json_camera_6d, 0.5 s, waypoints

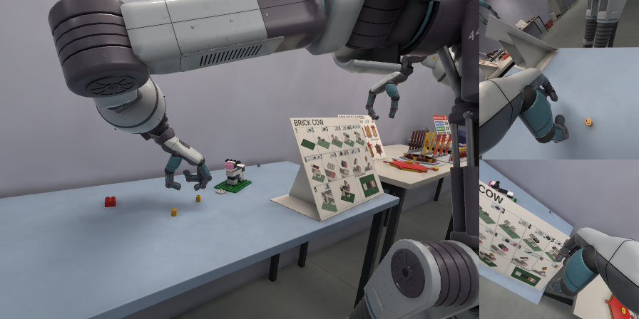R 575 -181 1177, 6 99 8, -65 -2 76, 45, tips 21 26 153, 30 90 155, 5 91 154. L -164 95 921, -7 97 25, -98 -3 -18, 22, tips 24 -29 133, 25 -88 135, 8 -55 93. Base. Camera 394, 9 -97 -24
{"right": {"position": [0.575, -0.181, 1.177], "rotation": [-0.755, 0.099, -0.648, -0.653, -0.023, 0.757], "gripper": 0.045, "thumb": [0.021, 0.026, 0.153], "index": [0.030, 0.090, 0.155], "middle": [0.005, 0.091, 0.154]}, "left": {"position": [-0.164, 0.095, 0.921], "rotation": [0.170, 0.254, -0.952, -0.983, -0.026, -0.183], "gripper": 0.022, "thumb": [0.024, -0.029, 0.133], "index": [0.025, -0.088, 0.135], "middle": [0.008, -0.055, 0.093]}, "base": [0.000, 0.000, 0.000]}

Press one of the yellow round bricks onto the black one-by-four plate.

{"right": {"position": [0.575, -0.181, 1.178], "rotation": [-0.755, 0.100, -0.648, -0.653, -0.022, 0.757], "gripper": 0.045, "thumb": [0.021, 0.026, 0.153], "index": [0.030, 0.090, 0.155], "middle": [0.006, 0.091, 0.154]}, "left": {"position": [-0.190, 0.124, 0.885], "rotation": [0.172, 0.253, -0.952, -0.982, -0.034, -0.187], "gripper": 0.022, "thumb": [0.024, -0.029, 0.134], "index": [0.025, -0.088, 0.135], "middle": [0.008, -0.055, 0.093]}, "base": [0.000, 0.000, 0.000]}
